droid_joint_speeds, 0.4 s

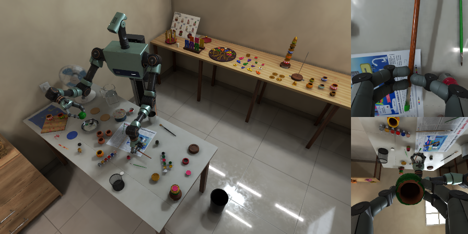R joints 38 21 90 79 -101 -146, 586 -167 342, 16 84 -52, -99 16 -5, 37, tips 0 -27 146, 12 26 146, -12 27 147. L joints 34 -2 63 -1 -97 163, 592 219 36, 0 0 -100, 95 -30 0, 0, tips 0 10 129, 12 -7 131, -12 -8 130. Torso joints 725. Base. Camera 1410 788 1377, -66 -20 -72, -25 97 -3

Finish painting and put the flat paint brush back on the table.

[0.00, 0.00, 0.00, 0.00, 0.00, 0.00, 0.83, 0.000, 0.000, 0.000, 0.000, 0.000, 0.000, 0.000, 0.000, 0.000, 0.01, 0.01, -0.24, 0.01, 0.23, 0.00, 1.00, 0.000, 0.000, 0.000, 0.000, 0.000, 0.000, 0.000, 0.000, 0.000, 0.000, 0.000, 0.000, 0.000]
